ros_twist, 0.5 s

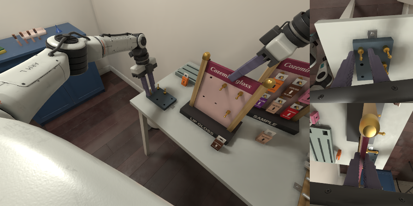R 592 -26 271, 13 40 -91, -95 30 0, 9. L 596 304 44, -6 -26 -96, 98 -22 0, 32. Base. Head 28 49. Camera 139 36 558, 58 31 -75, 47 -88 0

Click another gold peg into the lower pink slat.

right_twist: {linear: {x: 0.000, y: 0.000, z: 0.000}, angular: {x: 0.00, y: 0.00, z: 0.00}}
right_gripper: {position: 0.000}
left_twist: {linear: {x: -0.001, y: -0.002, z: -0.011}, angular: {x: 0.00, y: 0.00, z: 0.00}}
left_gripper: {position: 0.000}
cmd_vel: {linear: {x: 0.000, y: 0.000}, angular: {z: 0.000}}
head: {pan: 0.00, tilt: 0.00}
